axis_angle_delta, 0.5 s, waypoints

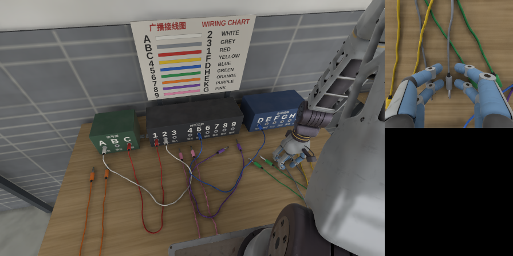R 569 -262 22, -6 0 -100, -5 100 0, 22, tips 19 -19 146, 18 19 146, -18 19 146, -18 -18 146. Base. Head -10 47. Camera 251 176 637, 67 -12 -73, -17 -99 0

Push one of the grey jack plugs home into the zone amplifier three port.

position: 0.1 0.0 -1.1; rotation: -0.45 -0.62 0.64 0.4; gripper: 1.3; thumb: 0.0 0.6 0.0; index: 0.0 -0.6 0.1; middle: 0.0 0.0 0.1; ring: 0.0 0.0 0.1
base: 0.0 0.0 0.0
